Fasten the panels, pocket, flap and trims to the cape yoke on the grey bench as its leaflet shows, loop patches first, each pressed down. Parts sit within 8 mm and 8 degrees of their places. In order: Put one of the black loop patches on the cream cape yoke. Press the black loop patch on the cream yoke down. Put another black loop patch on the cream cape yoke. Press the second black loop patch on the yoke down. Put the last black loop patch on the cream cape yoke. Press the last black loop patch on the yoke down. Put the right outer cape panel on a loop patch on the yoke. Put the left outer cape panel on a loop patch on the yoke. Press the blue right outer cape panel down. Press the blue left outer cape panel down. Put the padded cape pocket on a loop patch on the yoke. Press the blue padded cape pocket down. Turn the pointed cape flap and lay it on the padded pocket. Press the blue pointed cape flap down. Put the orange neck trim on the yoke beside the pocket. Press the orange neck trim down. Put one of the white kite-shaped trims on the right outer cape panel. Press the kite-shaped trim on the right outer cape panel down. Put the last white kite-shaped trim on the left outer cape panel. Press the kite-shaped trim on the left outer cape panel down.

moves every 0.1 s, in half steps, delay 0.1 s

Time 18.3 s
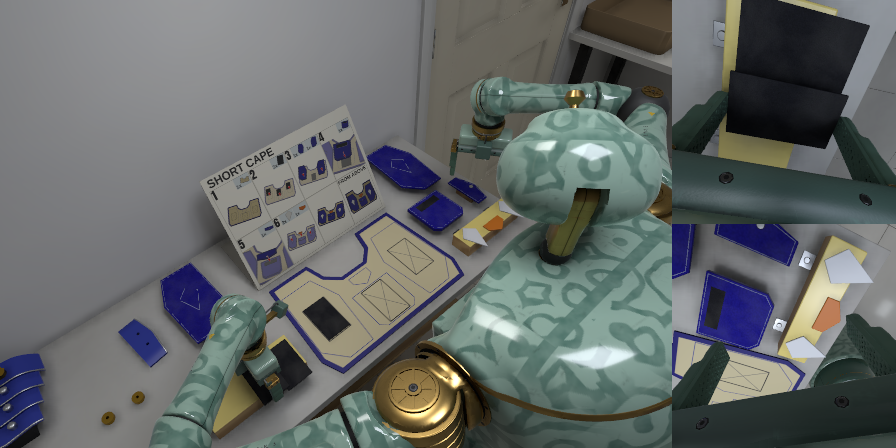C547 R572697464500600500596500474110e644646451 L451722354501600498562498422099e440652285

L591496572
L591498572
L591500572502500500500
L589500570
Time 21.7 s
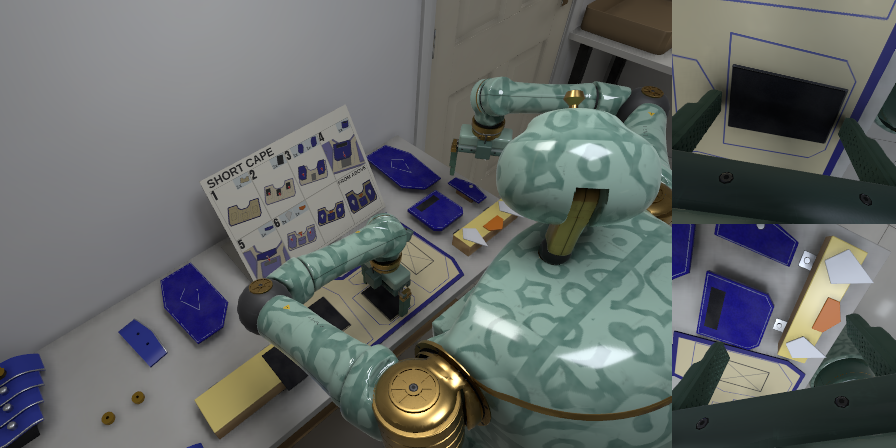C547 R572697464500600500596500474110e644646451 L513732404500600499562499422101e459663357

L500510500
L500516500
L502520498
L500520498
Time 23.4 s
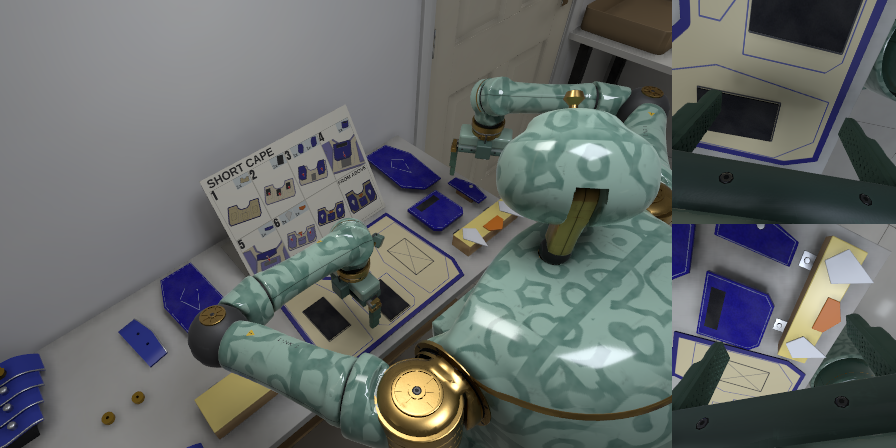C547 R572697464500600500596500474110e644646451 L493720389500600499562499422110e444654337

L411502428
L411500428
L413500430
L424500438
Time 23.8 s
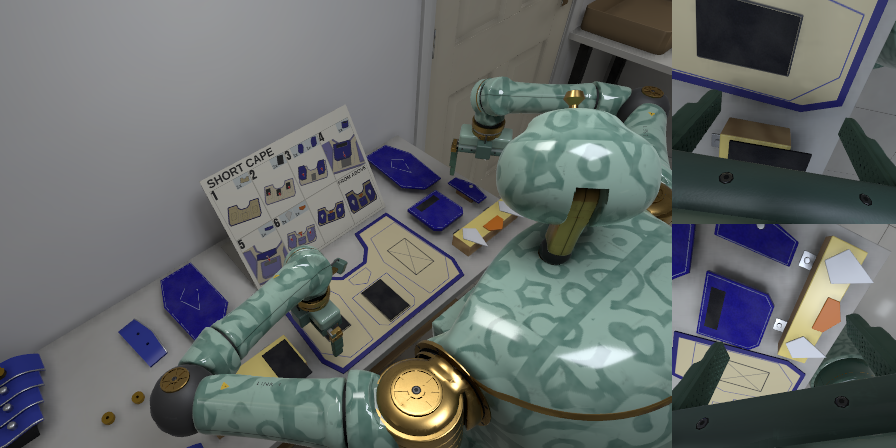C547 R572697464500600500596500474110e644646451 L474721373501600499562499422110e438654312

L438500450
L457500466
L473500478
L486500488
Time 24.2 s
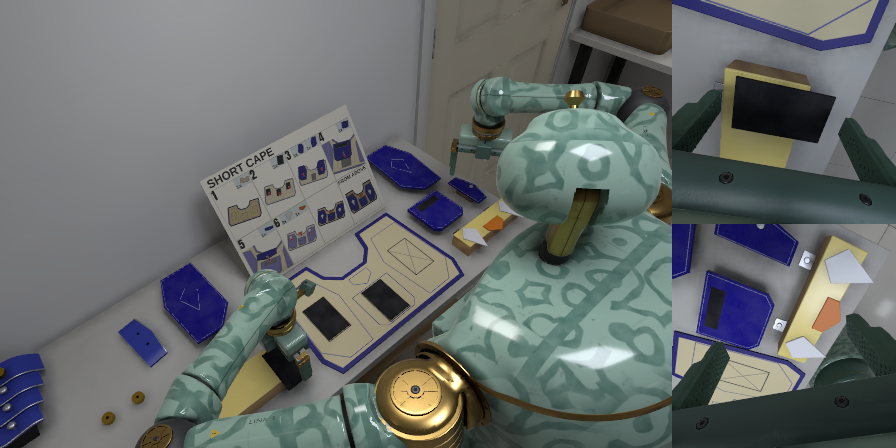C547 R572697464500600500596500474110e644646451 L461721362501600499562499422110e438653295

hold
L500498500
hold
hold
hold
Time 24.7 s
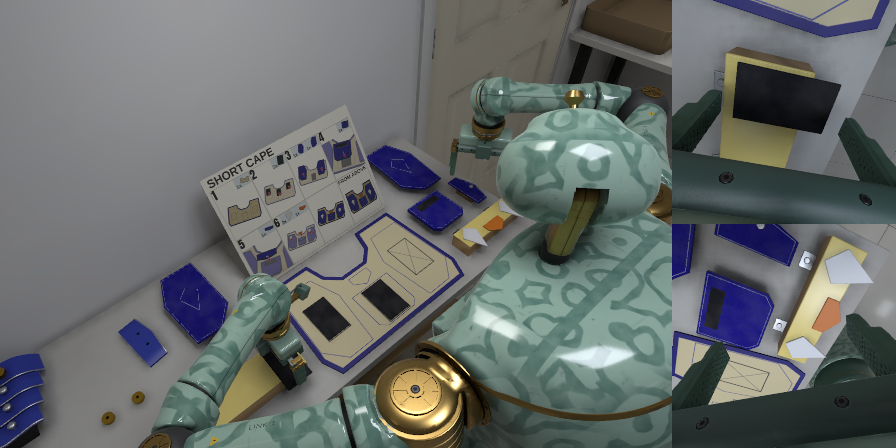C547 R572697464500600500596500474110e644646451 L459721361500600498562499422110e438652294

L502512500
L502524502
L502524500
L502518500
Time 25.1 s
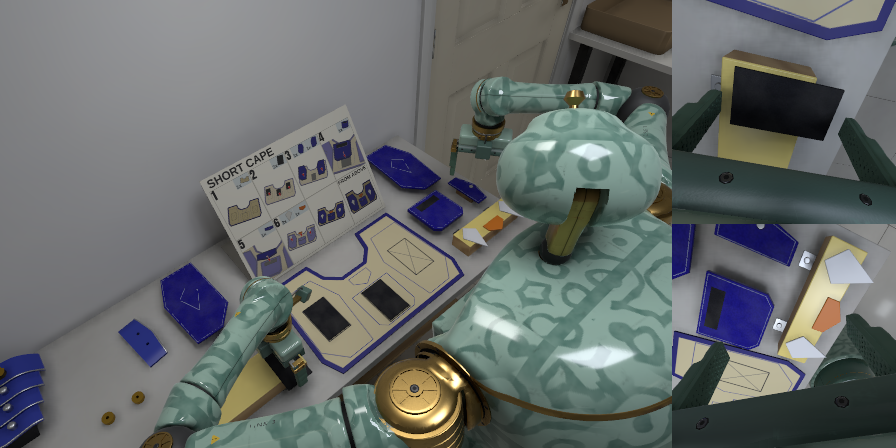C547 R572697464500600500596500474110e644646451 L459724361500600498562498422110e438654294

L500512500
L500506500
hold
L502500498500500500485
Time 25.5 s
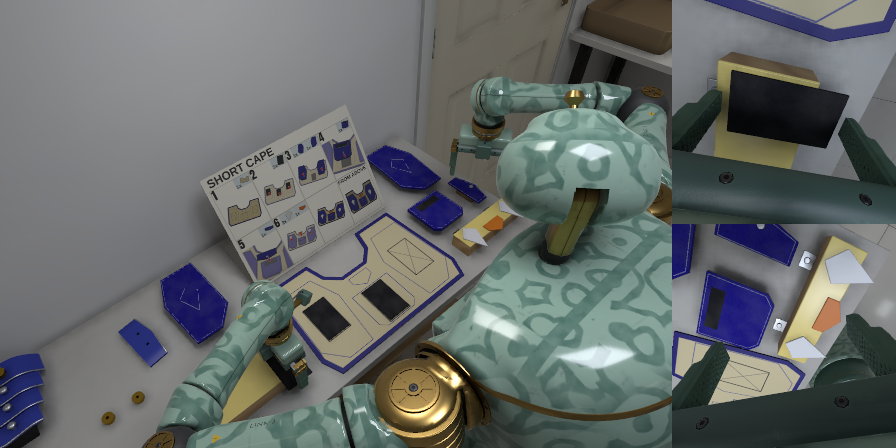C547 R572697464500600500596500474110e644646451 L459726361500600498562499422110e438655295

hold
L500500500
L500500500
L502498502
L509484509500500500494
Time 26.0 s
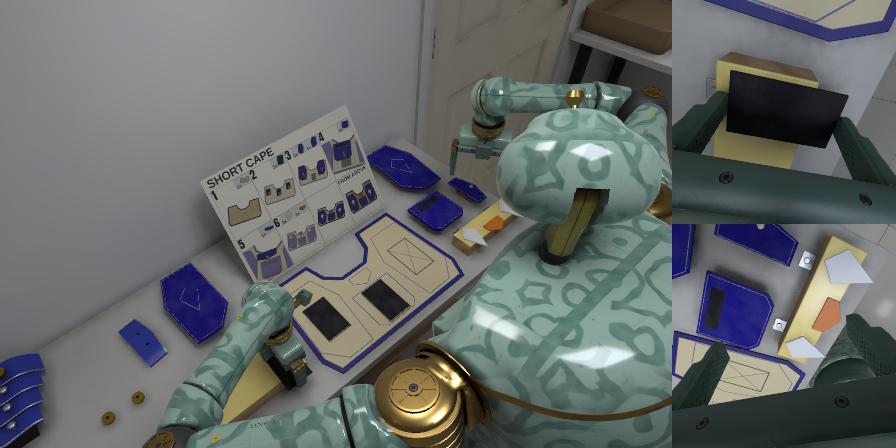C547 R572697464500600500596500474110e644646451 L459726361500600498562498422099e438655295

L524470523
L550470549
L571478573
L581490583
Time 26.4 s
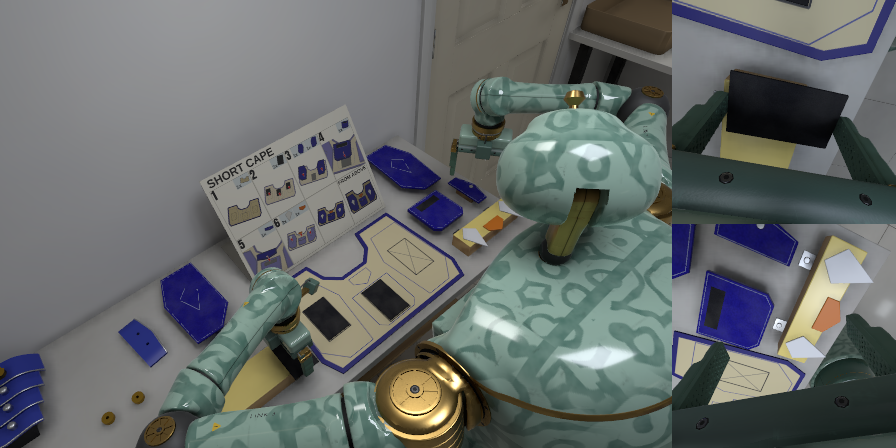C547 R572697464500600500596500474110e644646451 L465722367500600498562499422099e438654302

L581496585
L583498585
L583498585
L583498585
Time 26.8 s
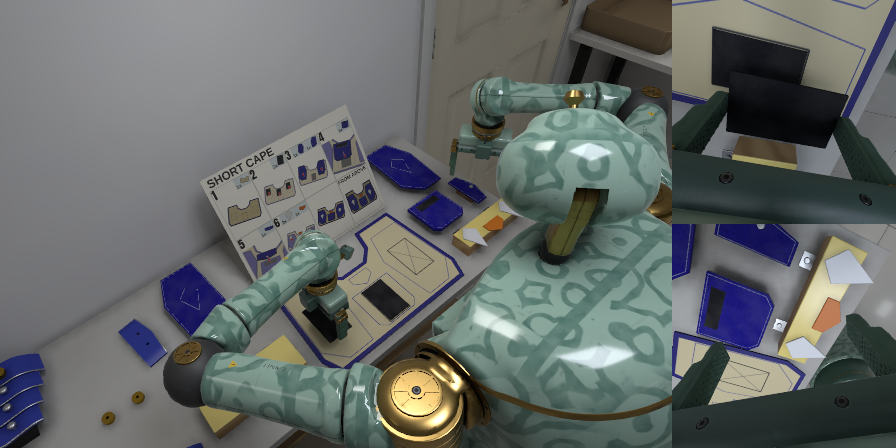C547 R572697464500600500596500474110e644646452 L482720385500600497562498422099e441654328

L583500585
L583500585
L583498585
L583498585
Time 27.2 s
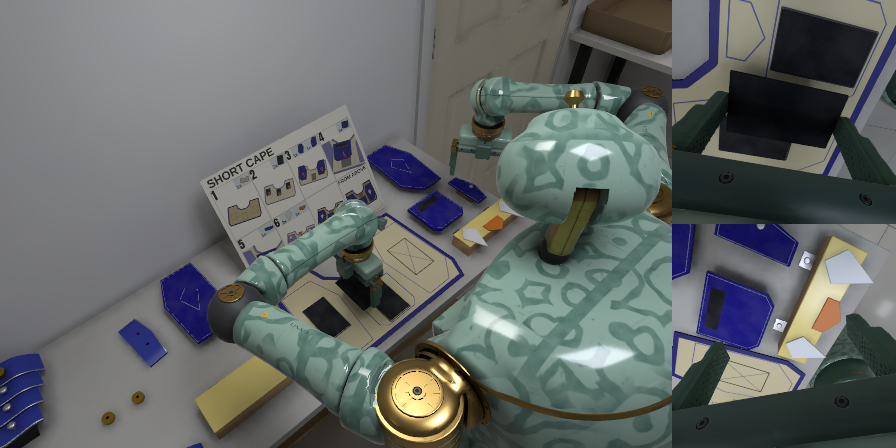C547 R572697464500600500596500474110e644646452 L500721404500600497562498422099e453654352

L581500585
L581506585
L578514582
L567526569
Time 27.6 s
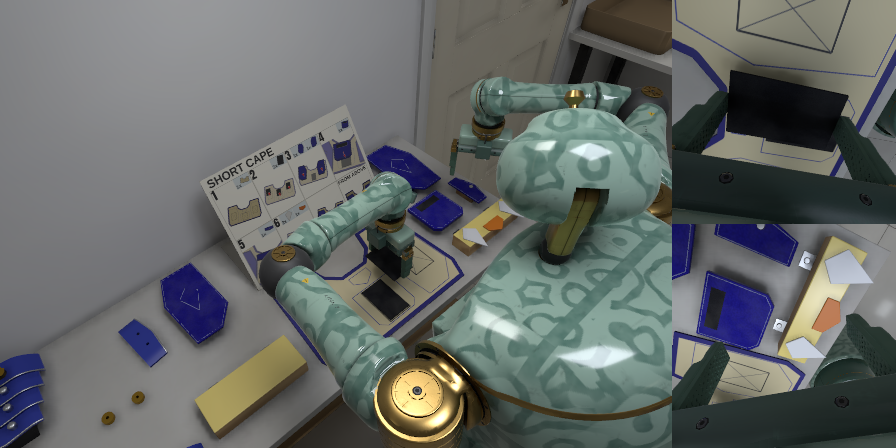C547 R572697464500600500596500474110e644646452 L518721422500600497562498422099e472655369

L550534553
L529530534
L515524520
L505514509
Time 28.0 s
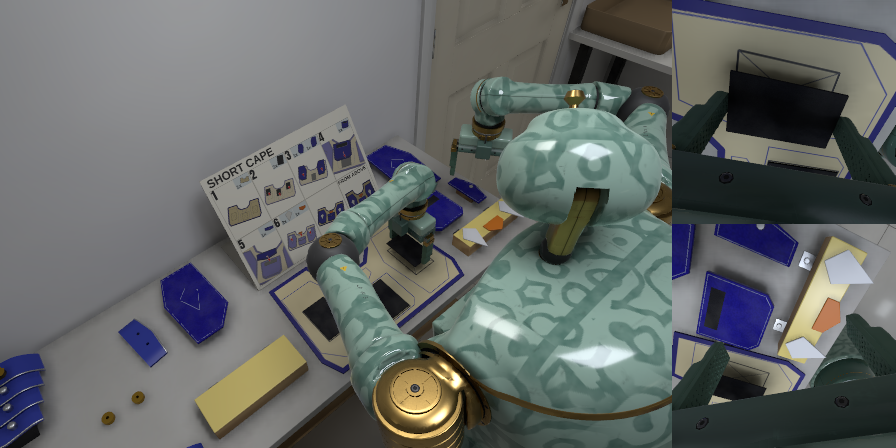C547 R572697464500600500596500474110e644646452 L530727434500600498562498422099e489660377

hold
hold
hold
hold
L500512498
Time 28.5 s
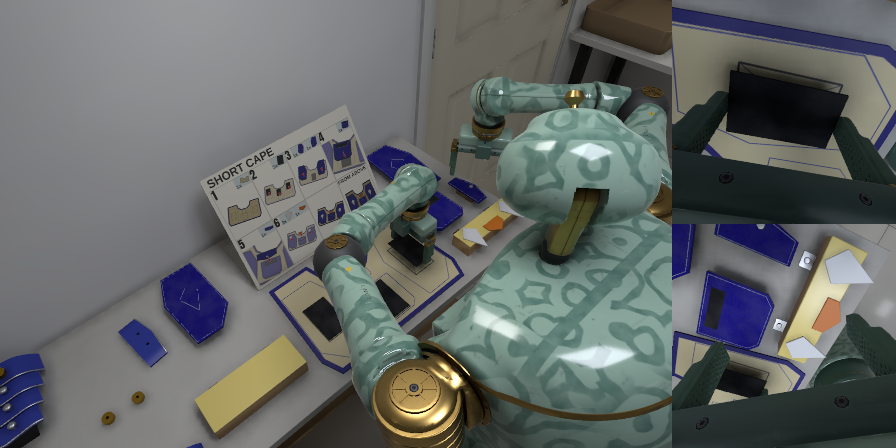C547 R572697464500600500596500474110e644646451 L531729436500600498562499422099e490661378

L500524498
L502524498
L502518498
L500514498
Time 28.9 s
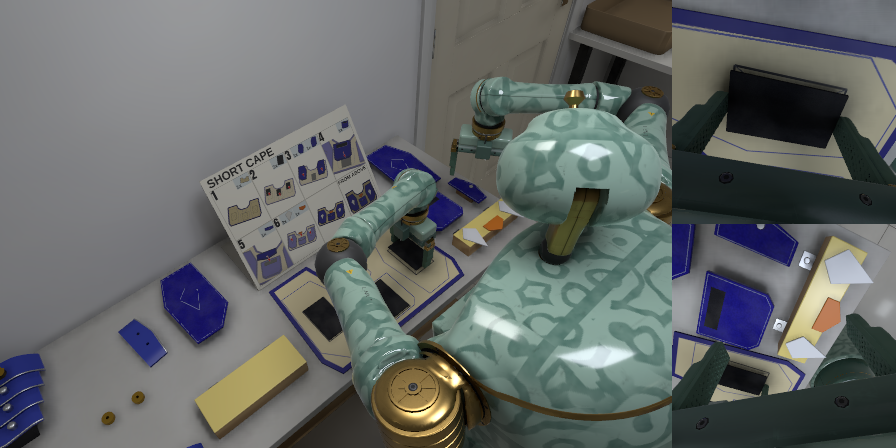C547 R572697464500600500596500474110e644646451 L531733435500600498562498422099e491664377

L500508498
hold
L500500498500500502511
hold
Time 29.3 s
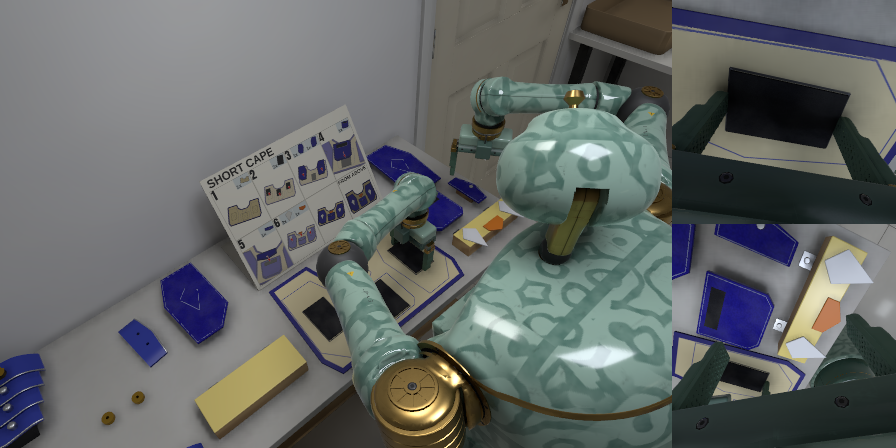C547 R572697464500600500596500474110e644646451 L531735435500600498562499422102e491665377

hold
hold
L500496500
L500484500
L500476500500500500460
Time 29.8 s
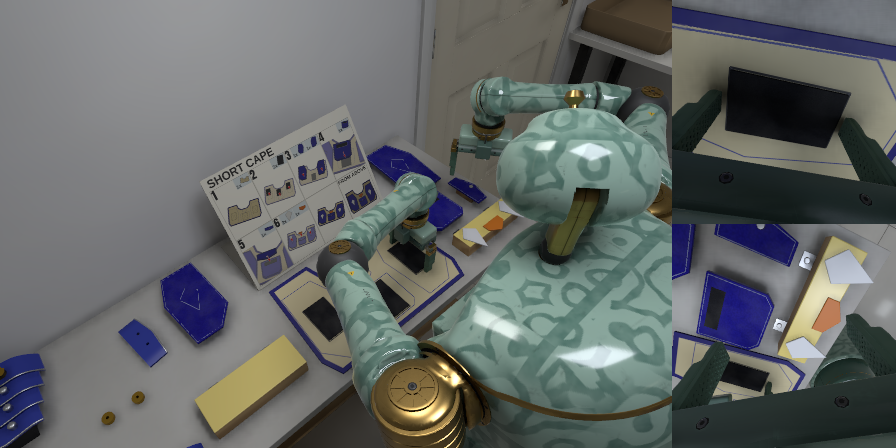C547 R572697464500600500596500474110e644646451 L531735435499600498562499422110e492665377

L500484498500500498460
L500498498500500498464
L500510500
L502516500
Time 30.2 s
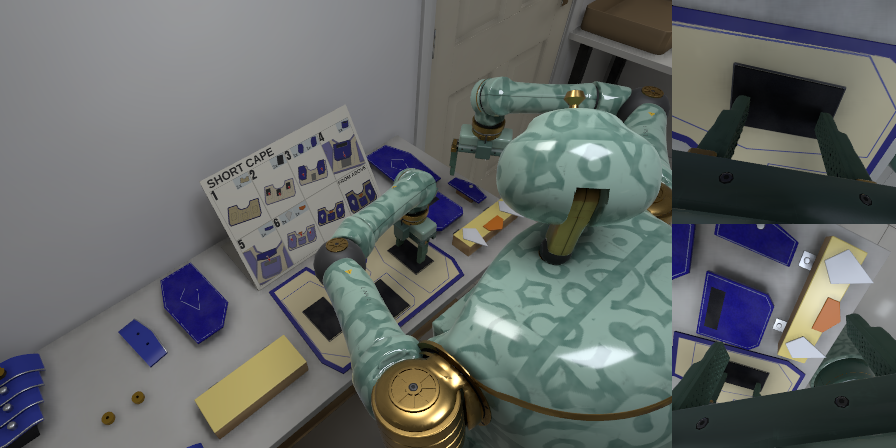C547 R572697464500600500596500474110e644646451 L531732435500600498562498422062e490663377

L502520500
L500518498
L500514498
hold
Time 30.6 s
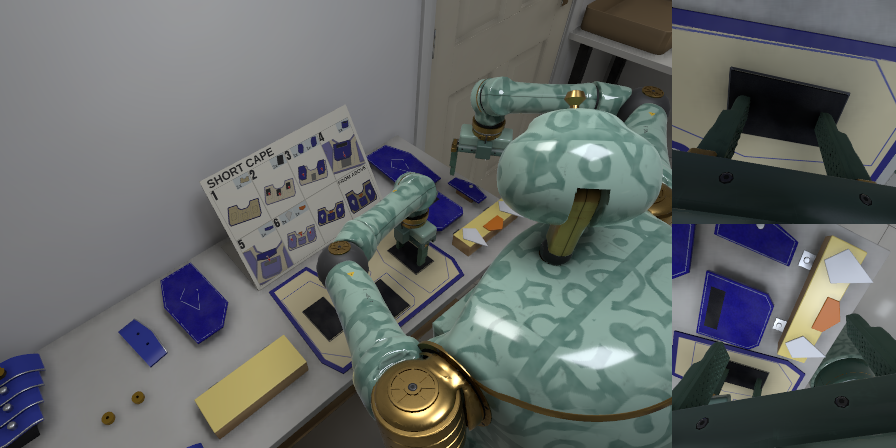C547 R572697463500600500596500474110e644646451 L531735435500600499562499422062e491665377

hold
hold
L495492497498496500500
L489466494498490500540
L467436481500480500540
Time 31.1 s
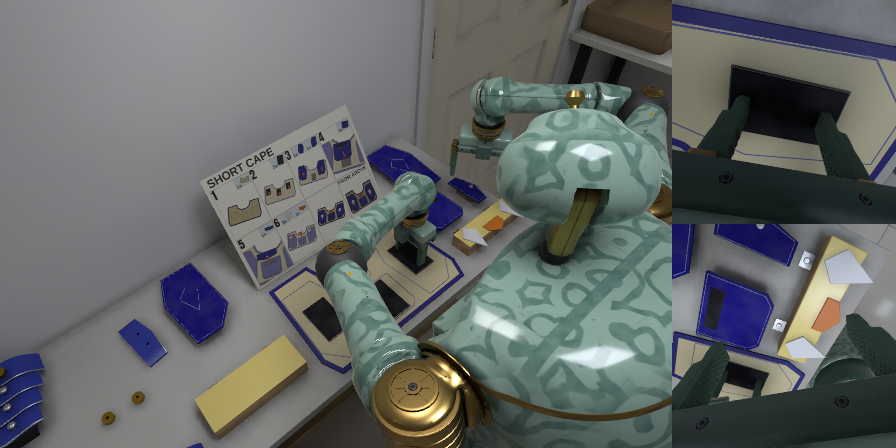C547 R572697464500600500596500474110e644647451 L530733435500600498564499423062e491665377

L440426462500474500540
L418446447500472500518
L402474439500472500500
L398490436500472500500
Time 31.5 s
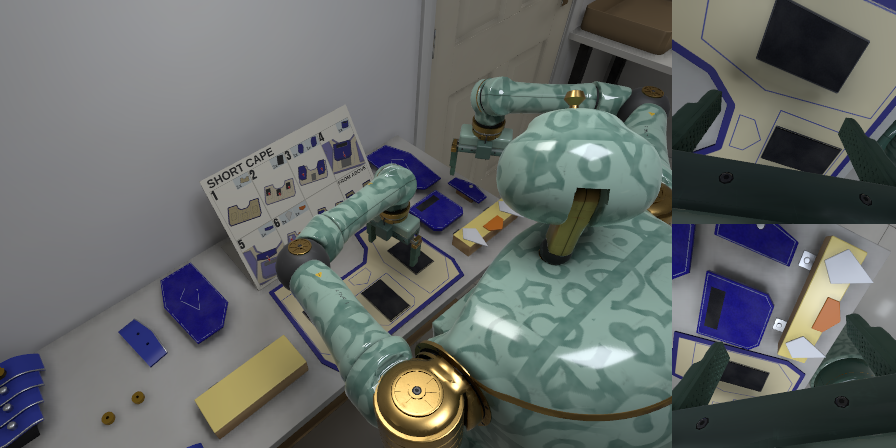C547 R572697464500600500596500474110e644646451 L516721427500600499577500436110e475656372

L398496434498470500500
L398498434498470500500
L396500434498472500500
L396500434498472500500
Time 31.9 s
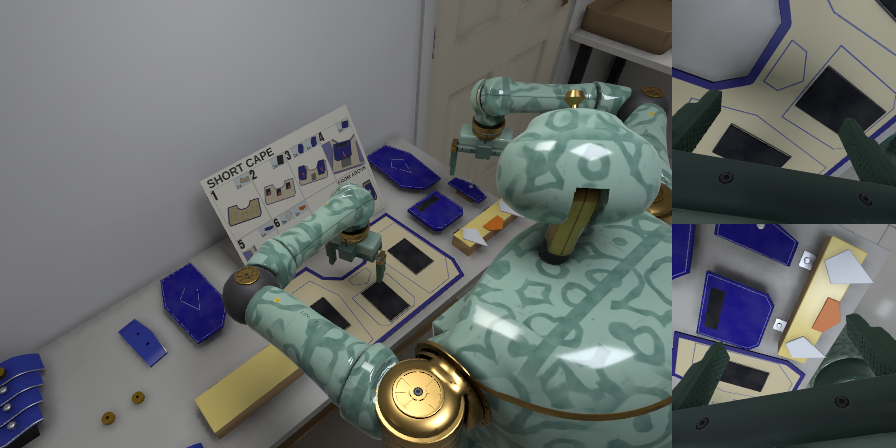C547 R572697464500600500596500474110e644646451 L494720413500600499589500455110e456653356

L398500434498472500500
L398500434500472500500
L398500434500470500500
L398498434498470500500
